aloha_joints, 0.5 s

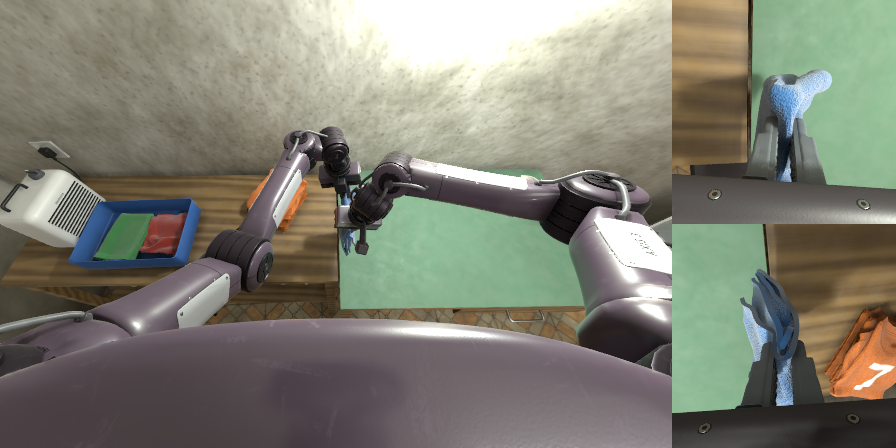R joints 66 31 -91 98 -61 -28 146, 465 -34 228, 21 21 -96, -5 98 20, 10. L joints 41 -11 -13 49 -59 -80 -104, 586 -28 230, 6 -18 -98, -1 -98 18, 9. Torso joints 920. Base. Head 0 60. Camera 124 0 854, 50 0 -87, 0 -100 0
[0.716, -0.194, -0.223, 0.849, -1.026, -1.390, -1.821, 0.08, 1.148, 0.548, -1.580, 1.716, -1.069, -0.480, 2.541, 0.09, 0.920, 0.000, 0.000, 0.000, -0.001, 1.048]

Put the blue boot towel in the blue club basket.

[0.720, -0.195, -0.228, 0.843, -1.018, -1.388, -1.822, 0.04, 1.147, 0.556, -1.580, 1.718, -1.061, -0.474, 2.529, 0.05, 0.920, -0.008, 0.103, 0.014, 0.000, 1.047]
